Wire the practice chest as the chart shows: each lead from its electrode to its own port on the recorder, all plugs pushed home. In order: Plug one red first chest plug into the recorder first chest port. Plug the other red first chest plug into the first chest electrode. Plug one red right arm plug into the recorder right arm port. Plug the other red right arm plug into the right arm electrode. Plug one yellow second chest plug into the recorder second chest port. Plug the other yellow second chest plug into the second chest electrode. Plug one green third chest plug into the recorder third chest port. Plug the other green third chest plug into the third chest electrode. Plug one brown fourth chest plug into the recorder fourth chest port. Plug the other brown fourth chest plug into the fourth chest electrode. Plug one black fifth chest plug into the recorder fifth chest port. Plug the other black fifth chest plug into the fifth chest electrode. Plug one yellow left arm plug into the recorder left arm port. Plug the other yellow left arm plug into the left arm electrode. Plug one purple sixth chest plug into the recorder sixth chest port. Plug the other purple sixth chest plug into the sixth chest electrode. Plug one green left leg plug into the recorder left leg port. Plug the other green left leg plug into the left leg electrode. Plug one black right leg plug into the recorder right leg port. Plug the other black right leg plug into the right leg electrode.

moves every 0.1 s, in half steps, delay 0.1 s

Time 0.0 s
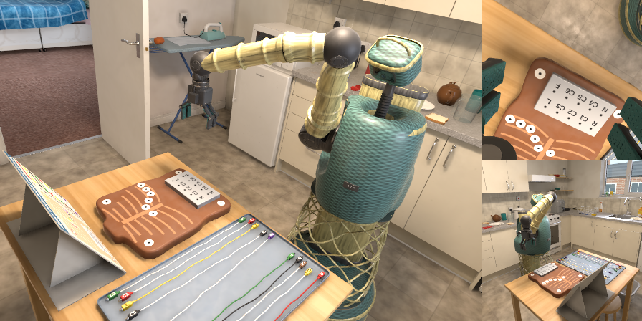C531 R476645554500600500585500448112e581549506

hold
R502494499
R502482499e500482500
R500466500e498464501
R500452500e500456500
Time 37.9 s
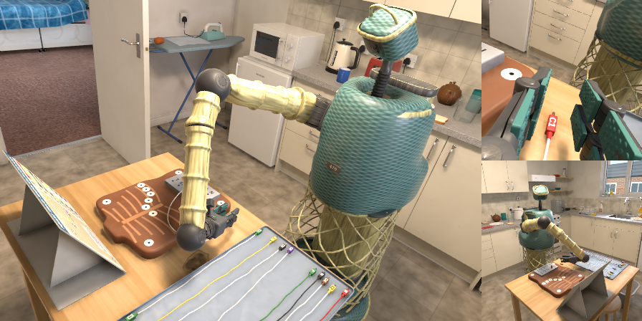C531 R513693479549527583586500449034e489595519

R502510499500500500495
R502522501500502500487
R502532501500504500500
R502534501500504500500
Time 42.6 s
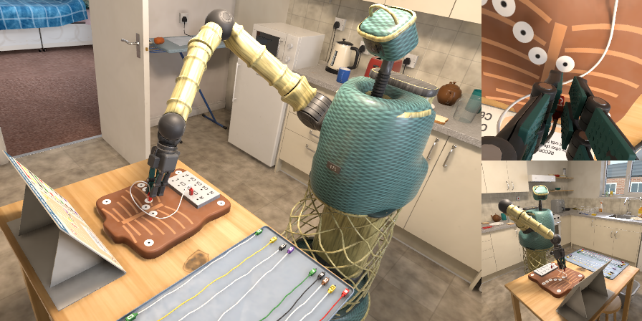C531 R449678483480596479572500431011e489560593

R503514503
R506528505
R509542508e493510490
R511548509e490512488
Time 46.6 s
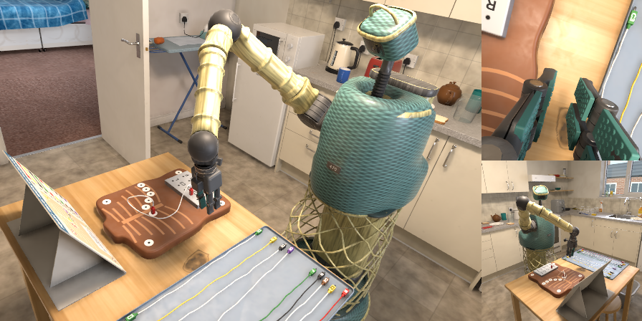C531 R501672461517597519572500431023e494556554

R596508451518500482503e511522416
R596508451517500480500e513526415
R594510452517500480500e513530417
R594510452518500482500e513534417
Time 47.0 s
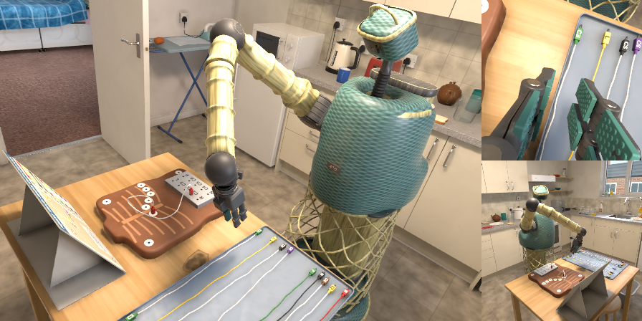C531 R522674451530590532573500431026e497561536

R594508452518502482500e516536418
R594510452518502482500e520540417
R594510452518500482503e520544419
R594510450517500480500
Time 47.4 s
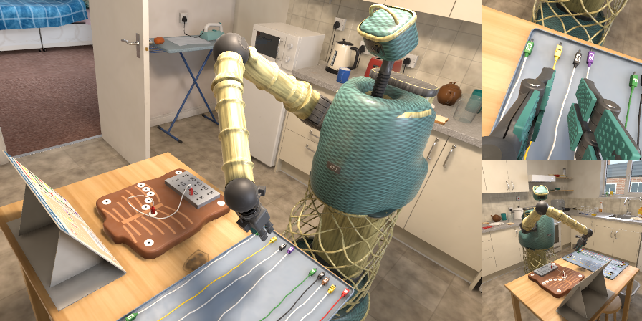C531 R542676440540580544573501431028e502569518

R594510450517502480500
R594510452518502482500
R594510452518500482500e530558425
R594512452518500482500e529566427
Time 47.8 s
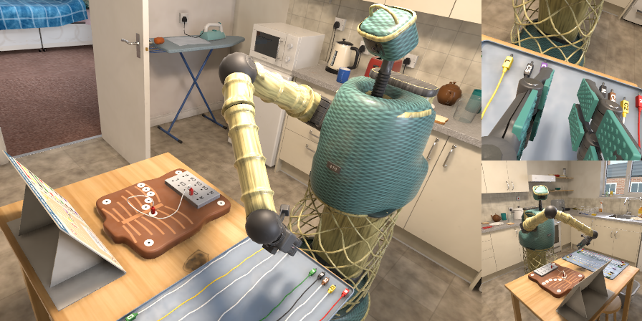C531 R563678430550568554572501431029e509580501

R594514452517500480500
R592512452517502480503
R594512452518502482500
R590516453518500482504e546574435
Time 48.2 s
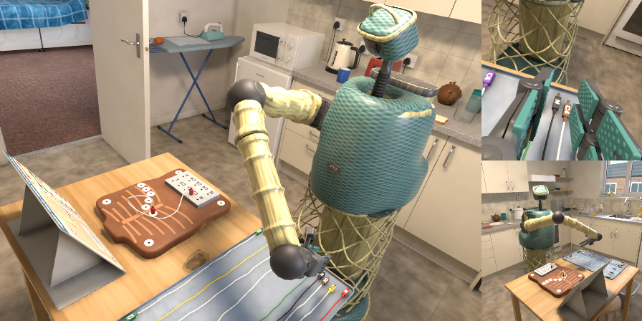C531 R583681419559552562572500431032e518594485

R585520457518500482500e543580442
R572528467518502482500e534584453
R553540481518502482500e525586464
R529542494516502483500e516574475
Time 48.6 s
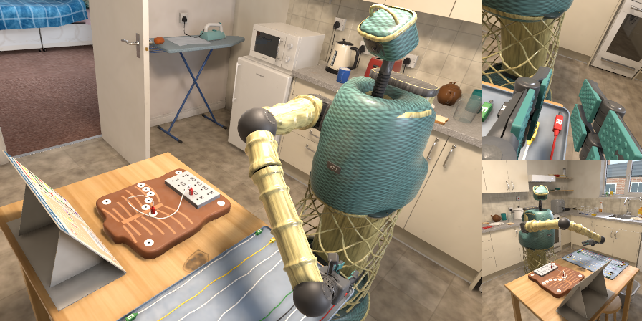C531 R599688412565533568572500431033e526612474

R513536500511500488500e509552487
R505522503507500494500
hold
hold
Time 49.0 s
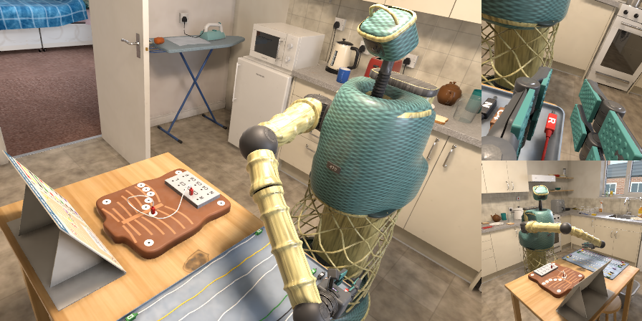C531 R600692412566527570572500431033e528619472

hold
hold
R503510503500502500494
R506522505500504500487
R506530507
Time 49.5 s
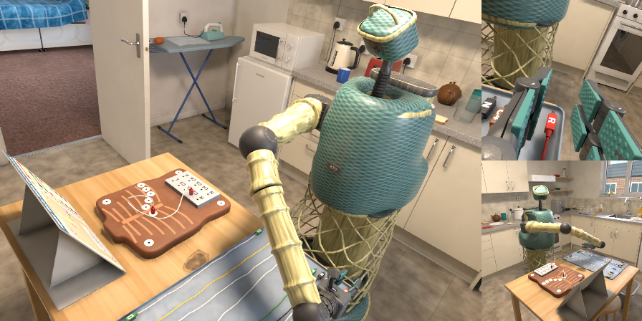C531 R601694413567527569572500430027e527620472

R508532506
R507526504
R503516503498502501500
hold
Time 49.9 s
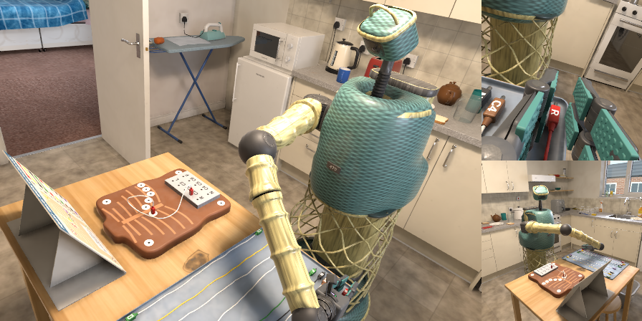C531 R602700413568527568571500430020e527623472

R500502500500500500500
hold
R500500500500500500493
hold
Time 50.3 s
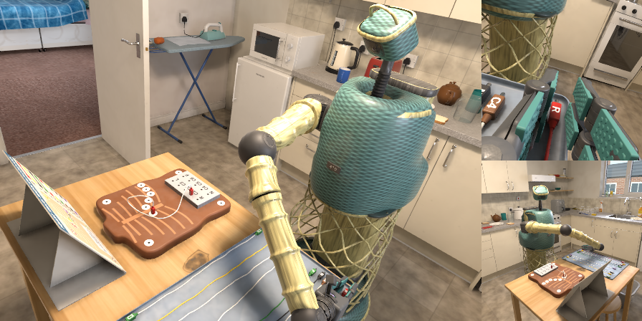C531 R602700414568527568571500429020e527623472

hold
hold
hold
R500502500
R500504500500500500487
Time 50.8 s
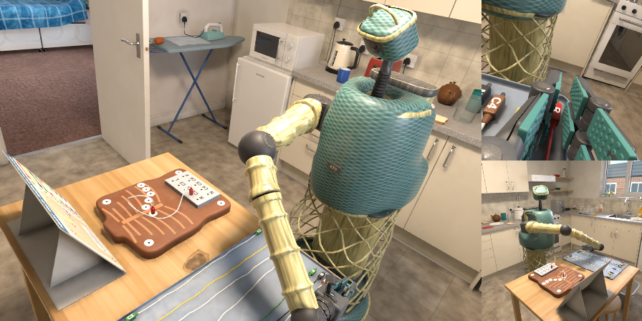C531 R602700414568528568571500429013e527623472

hold
hold
hold
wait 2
R501492502
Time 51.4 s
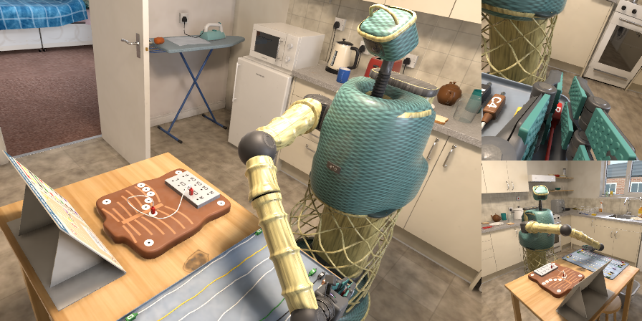C531 R602700414568527568571500429011e527624472

R501476502
R500450500495500504500e492458509
R499428498492500509500e490434515
R500410500486500515500e495404518
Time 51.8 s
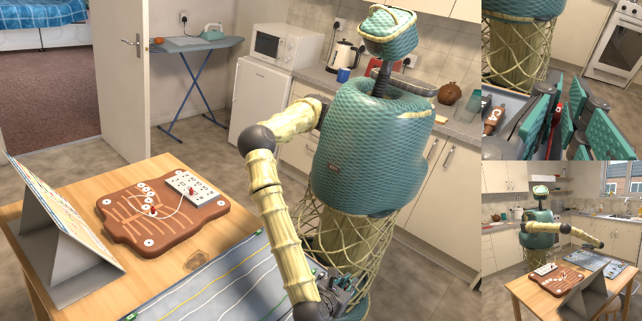C531 R602691414567532567571500429011e526615474

R500398500481498520500e501384525
R499390498478498523500e509372531
R499390498478500523500e515370537
R500390500476500524500e521372542
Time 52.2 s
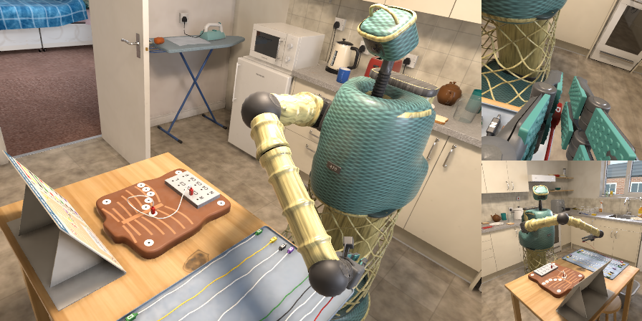C531 R602665413559555559571500430011e527588481

R501392502476498524500e525380545
R501392502478498523500e528386548
R500394500478500523500e533390551
R500398500476500524500e538396553
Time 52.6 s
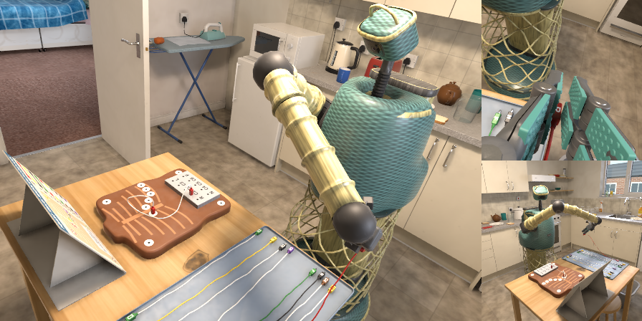C531 R602645414549572549571500430011e533563491

R500402500474498524500e543402554
R497408497474498526500e545410554
R494414495474498526500e547416553
R491420492474498526500e547424553
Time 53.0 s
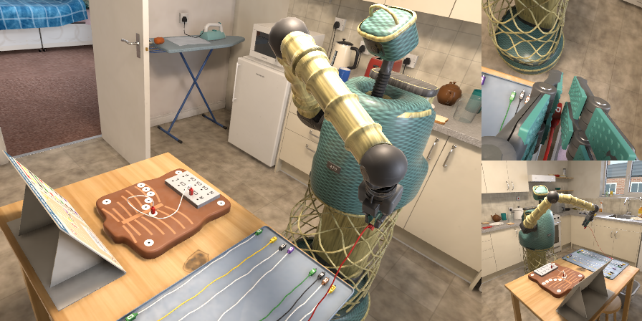C531 R601625413533588534572500431011e543543503

R488422487474500524500e546434549
R476426476477500521500e541450540
R465428464479500521500e537462529
R456430457481500520500e532472518
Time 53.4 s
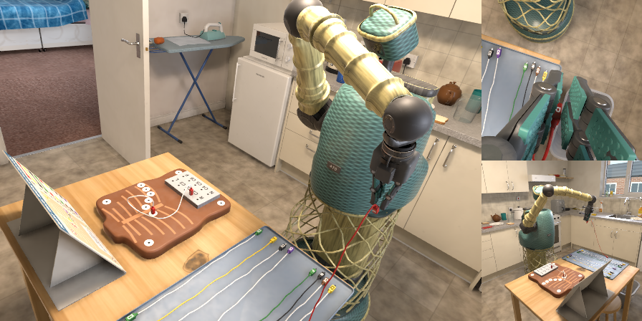C531 R596608408517597517573500431011e552531511

R454434455480500518500e528480511
R457442458484500517500e525486507
R465452464487500514500
R476466474490500509500
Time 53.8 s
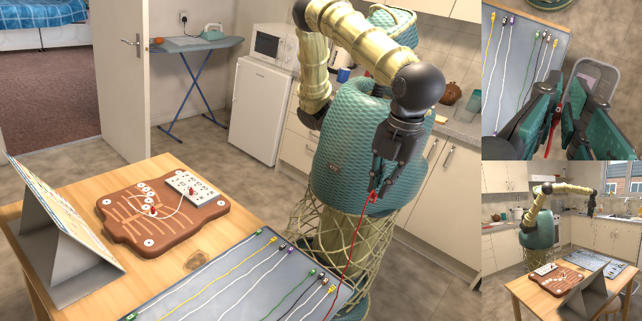C531 R587595399505600506572500431011e557528513

R485480486493500506500
R492492494
hold
hold
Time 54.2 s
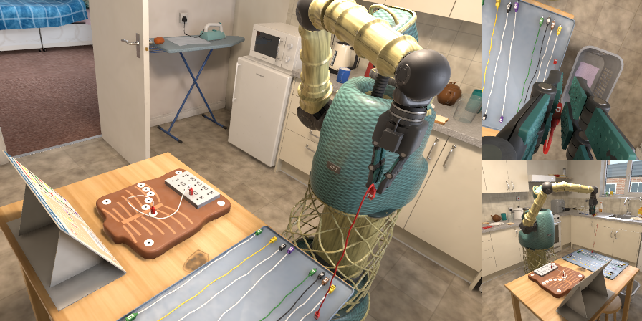C531 R585593397503600503573500431011e558527513

hold
hold
hold
hold
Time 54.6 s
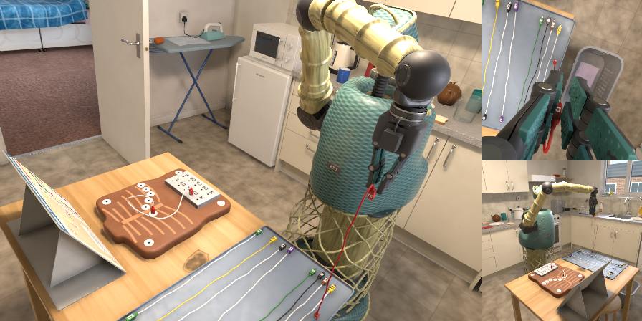C531 R585593397503600503572500431011e558527513

R501500502
hold
hold
hold
